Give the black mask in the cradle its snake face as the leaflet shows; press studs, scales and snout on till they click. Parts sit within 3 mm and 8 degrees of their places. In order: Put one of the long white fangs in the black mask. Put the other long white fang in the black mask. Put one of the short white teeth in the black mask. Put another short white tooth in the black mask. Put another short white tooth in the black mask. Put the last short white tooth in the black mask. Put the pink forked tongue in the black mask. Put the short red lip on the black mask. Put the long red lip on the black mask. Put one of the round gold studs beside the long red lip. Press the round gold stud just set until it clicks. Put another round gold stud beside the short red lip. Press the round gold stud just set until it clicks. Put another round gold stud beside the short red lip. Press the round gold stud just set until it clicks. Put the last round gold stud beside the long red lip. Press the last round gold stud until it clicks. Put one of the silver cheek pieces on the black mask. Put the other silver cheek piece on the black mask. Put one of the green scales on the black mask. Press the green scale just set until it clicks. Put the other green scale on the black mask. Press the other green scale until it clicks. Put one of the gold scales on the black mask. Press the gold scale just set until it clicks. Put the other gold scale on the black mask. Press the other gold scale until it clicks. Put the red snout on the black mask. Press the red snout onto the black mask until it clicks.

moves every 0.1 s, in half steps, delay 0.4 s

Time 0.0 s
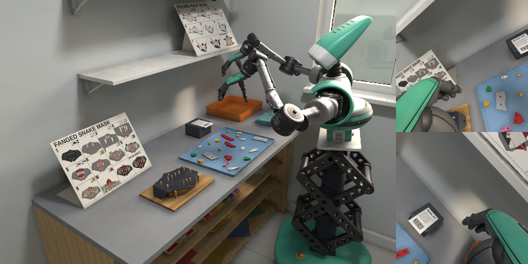C523 R550613719500600500407500538096t515488623i521606624m504606625r487607622l472604602e635608747 L541617619500600500593500463096t515512623i521394624m504394625r487393622l472396602e583612540

hold
R506482508
R518454521500498500500
R532436540
R548434559500496500500 L502498500
R557440571500494500500
R563448581500494500500e556482532
R565456583500494500500e562480531
R565462583500494498500
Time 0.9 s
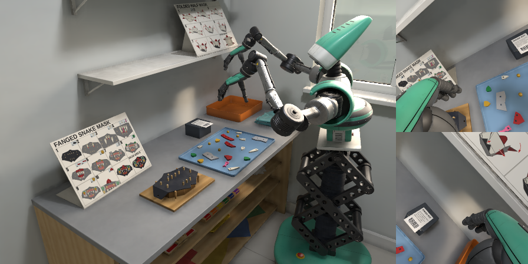C523 R554603724500600500407500537096t515488623i521606624m504606625r487607622l472604602e637605748 L541617619500600500593499463096t515512623i521394624m504394625r487393622l472396602e583612540

R563462581500494498500
R562470578500494500500
R556474569500496500500
R546480558
R528486538500498498500
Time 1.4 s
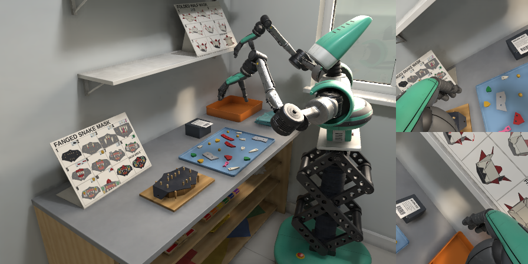C523 R572591746500600500405500531096t515488623i521606624m504606625r487607622l472604602e652600756 L541617619500600500593500463096t515512623i521394624m504394625r487393622l472396602e583612540

hold
R502498500
hold
hold
R502494500 L502492500
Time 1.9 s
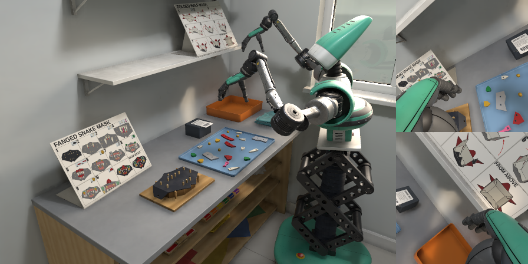C523 R583585760500600500404501528096t515488623i521606624m504606625r487607622l472604602e661600759 L541617620500600500593500463096t515512623i521394624m504394625r487393622l472396602e583612540

R502480499e502482499 L502478499e496496507
R502462499501500502500e507464496 L502462499e495486511
R503446497e504452493 L502450499501500502500e494478517
R504452499e498456491 L504454499e494480517
R500460500e501460494 L500460500e497476512
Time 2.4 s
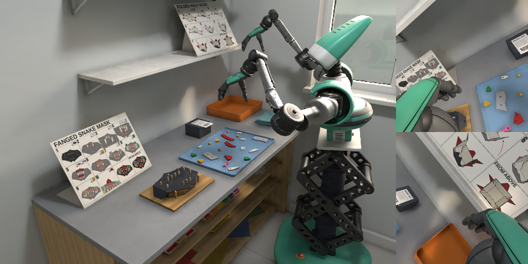C523 R583585760501600500404501528096t515488623i521606624m504606625r487607622l472604602e661599759 L541616619500600499593499463096t515512623i521394624m504394625r487393622l472396602e583612540

R498470501e505466497 L498468501e500474508
R498468500e503462497 L500466502e500474510
R500462500e503458495 L500462500e502470511
R500462500e503456495 L500462500e502470511
R500462500e503456497 L500462500498500500500e499472512
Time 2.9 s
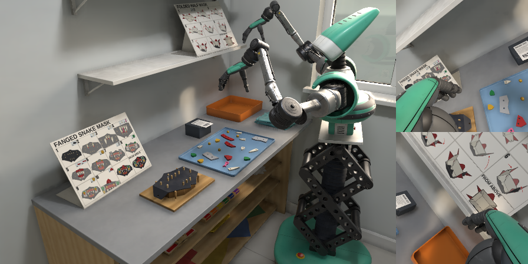C523 R584572760500600500404500528096t515488623i521606624m504606625r487607622l472604602e662588757 L542604619500600500593501463096t515512623i521394624m504394625r487393622l472396602e582607544

R498470501e507460497 L498472500e502476509
R496486501498500500500e506476499 L498486501e503490507
Le498502508
R500502502
hold
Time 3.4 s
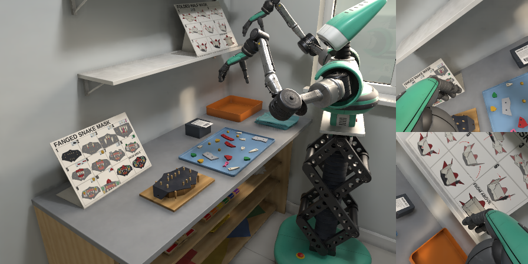C523 R584562760500600500404500528096t515488623i521606624m504606625r487607622l472604602e663578756 L541594619500600500593500463096t515512623i521394624m504394625r487393622l472396602e582600546

hold
hold
B502503494
B506511481
B512521465
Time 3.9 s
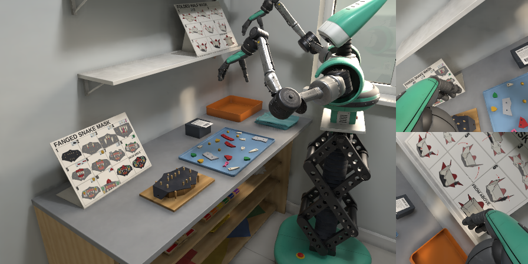C523 R583562760500600500404500528096t515488623i521606624m504606625r487607622l472604602e663575756 L541594619500600499593500463096t515512623i521394624m504394625r487393622l472396602e582599548

B518529451
B523535440
L491504496500500498500 B525538433
B525539431
B524537434
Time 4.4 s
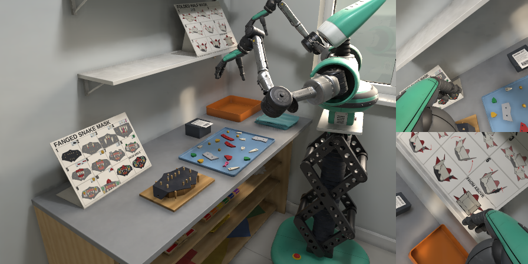C523 R589562763500600499406500535096t515488623i521606624m504606625r487607622l472604602e666575753 L536593625499600499590500456096t515512623i521394624m504394625r487393622l472396602e573599549

R505500503500500500500 B521532442
B516526455
B510518470
hold
hold
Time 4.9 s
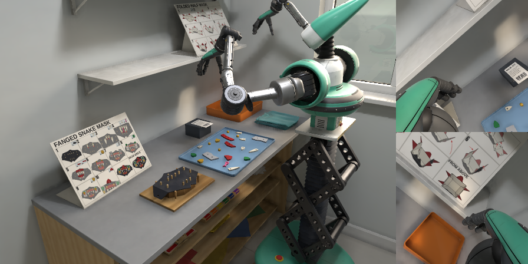C523 R599562765500600500417500556096t515488623i521606624m504606625r487607622l472604602e674575738 L516594644500600499577499436096t515512623i521394624m504394625r487393622l472396602e536599562

hold
L506496501
hold
hold
hold
